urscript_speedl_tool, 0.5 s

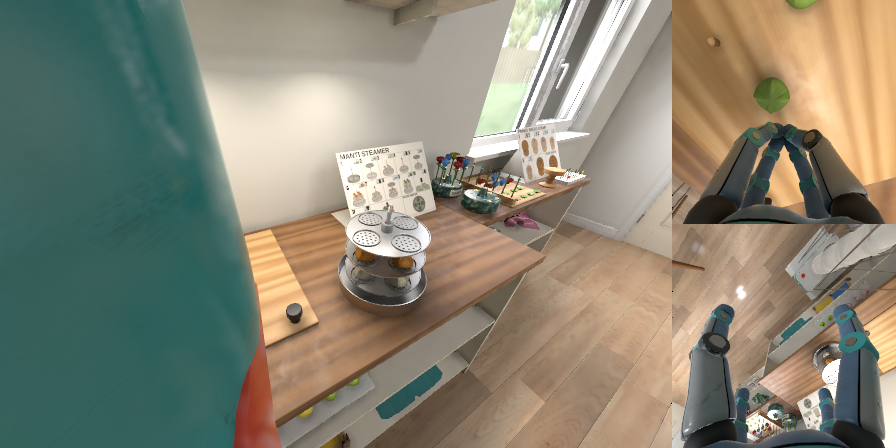R 328 -79 15, 0 100 0, -50 0 87, 126, tips 0 -73 123, 72 0 123, 0 72 123, -72 0 123. L -338 392 355, -1 100 -1, -74 0 68, 0, tips 0 7 125, 9 0 125, 0 -7 125, -8 0 125. Base. Head 60 32. Camera 471, 0 53 85, 100 0 0

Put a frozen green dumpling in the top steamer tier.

speedl(in_tool([0.000, 0.000, 0.000, 0.00, 0.00, 0.00]), a=5) # right
rq_move(0) # right
set_thumb([0.000, 0.000, 0.000]) # right
set_index([0.000, 0.000, 0.000]) # right
set_middle([0.000, 0.000, 0.000]) # right
set_ring([0.000, 0.000, 0.000]) # right
speedl(in_tool([0.000, 0.000, 0.000, 0.00, 0.00, 0.00]), a=5) # left
rq_move(128) # left
set_thumb([0.000, 0.060, 0.000]) # left
set_index([0.060, 0.000, 0.001]) # left
set_middle([0.000, -0.059, 0.000]) # left
set_ring([-0.060, 0.000, 0.001]) # left
set_base([0.000, 0.000, 0.000])
set_head([0.00, 0.00])
